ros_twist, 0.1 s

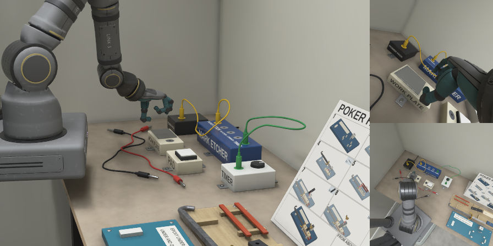R 373 300 95, 21 23 -95, 92 27 27, 28, tips 13 11 91, 13 67 91, 5 37 62. Base. Camera 222 -1377 558, 13 95 -27, 99 -13 1

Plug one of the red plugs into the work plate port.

twist: {linear: {x: -0.063, y: 0.197, z: -0.031}, angular: {x: 0.55, y: 0.28, z: -0.89}}
gripper: {position: 0.028}
thumb: {thumb_x: 0.000, thumb_y: 0.000, thumb_z: 0.000}
index: {index_x: 0.000, index_y: 0.000, index_z: 0.000}
middle: {middle_x: 0.000, middle_y: 0.000, middle_z: 0.000}
cmd_vel: {linear: {x: 0.000, y: 0.000}, angular: {z: 0.00}}
